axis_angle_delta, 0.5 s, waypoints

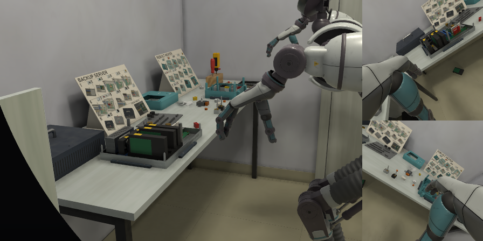R 372 -515 1054, 0 0 -100, 100 0 0, 119, tips 21 -28 143, 30 144 145, 6 145 145. L 310 584 964, 0 0 -100, -100 -1 0, 119, tips 21 13 152, 30 -129 154, 6 -129 155. Base. Camera 69 1598 1325, 39 -87 -29, -92 -40 -4

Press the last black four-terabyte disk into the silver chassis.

right position: 0.0 0.1 -0.1; thumb: 0.0 0.0 0.0; middle: 0.0 -0.1 0.1
left position: 1.2 1.1 -3.5; rotation: 0.00 0.74 0.68 6.9; thumb: 0.0 0.0 0.0; index: 0.0 -0.1 0.0; middle: 0.0 0.0 0.0
base: 0.0 0.0 0.0
